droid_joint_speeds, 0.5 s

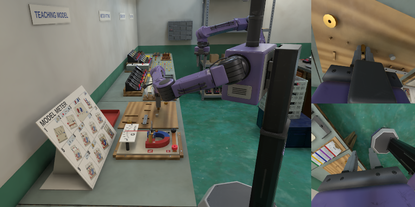R joints 157 51 34 119 -28 -93 -30, 420 -245 244, 0 0 -100, -97 -22 0, 35. L joints 67 24 107 80 -75 -114 -51, 554 89 32, 0 0 -100, -63 77 0, 15. Torso joints 728. Base. Camera -219 1217 558, 54 -77 -35, -82 -57 -2

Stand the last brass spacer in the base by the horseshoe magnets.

[0.00, 0.00, 0.00, 0.00, 0.00, 0.00, 0.00, 0.63, 0.09, 0.50, 0.06, 0.56, 0.35, -0.20, 0.23, 1.00, 0.000, 0.000, 0.000, 0.000]
